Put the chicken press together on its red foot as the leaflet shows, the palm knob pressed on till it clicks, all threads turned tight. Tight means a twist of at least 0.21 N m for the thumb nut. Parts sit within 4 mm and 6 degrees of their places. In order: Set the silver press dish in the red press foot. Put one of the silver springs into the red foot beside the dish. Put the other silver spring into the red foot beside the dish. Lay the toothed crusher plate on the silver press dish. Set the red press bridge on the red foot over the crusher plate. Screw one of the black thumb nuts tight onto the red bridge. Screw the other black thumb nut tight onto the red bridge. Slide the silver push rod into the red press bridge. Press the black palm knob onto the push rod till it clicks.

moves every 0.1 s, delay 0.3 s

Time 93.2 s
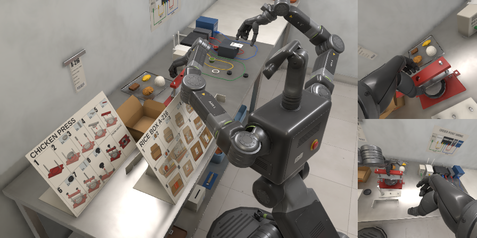C541 R583676597472593475434500575058t515501625i518594626m505553604r488554608l476561605e677675576 L507724593499600502589502454051t515486624i521421626m504421625r488420622l472419609e517683502

Rt500499500r501500498
R501503501500502499500t500505501i499495501r500500496l500500499 L500494498
R503509505500505499500t500511501i499489502 L500485498
R505519512500510497500t500514501i499488501 L498476493501501500500
R508527518500514496500t500511501i500486501 L495471485503503499500e482483486
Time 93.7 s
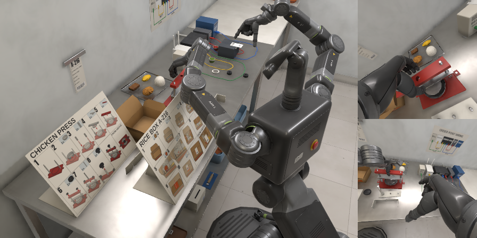C541 R583676597472593475434500575072t515488623i516606624m506544575r490540569l478539560e677676576 L507724593499600502589502454051t515486624i521421626m504421625r488420622l472419609e517683502

R509532521500518495500i500488500 L488468472505505498500e463480470
R509533522500520495500i500489500 L482465460506506498500
R508532521500521494500t500501498i500497500 L478464452506506498500
R508531521500520494500t500507499i500496500 L478464450506507498500
R508531521500521494500t500509500 L478463450506507498500
